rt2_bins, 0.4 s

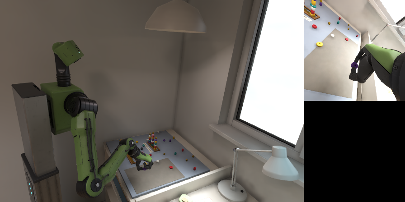R 356 -320 863, -1 -11 -99, 90 -44 4, 8, tips 18 30 107, 18 63 109, 6 44 67, -10 41 59. Base. Camera -273 -957 1624, 67 66 -33, 72 -69 7

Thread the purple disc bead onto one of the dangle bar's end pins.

0 139 156 174 128 143 133 242 128 128 128 128 127 128 128 128 128 128 128 128 128 128 128
